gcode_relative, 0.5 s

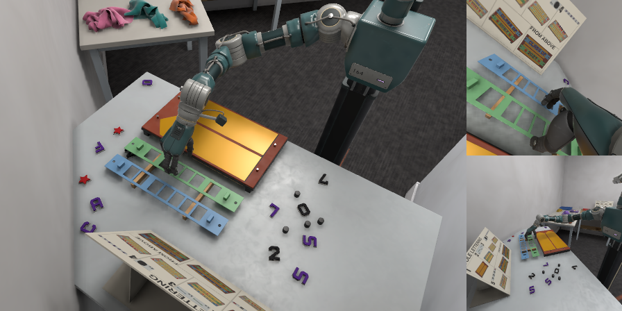R 641 -362 42, 0 0 -100, 100 -2 0, 66, tips 15 7 124, 24 87 125, 6 88 125, -10 40 66, -22 39 60. Base. Camera 1106 47 886, -54 -27 -79, -52 85 6

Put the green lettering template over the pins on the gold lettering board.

G91 G1 X0.4 Y0.2 Z-12.4 A0.0 B0.0 C0.0 S65.6
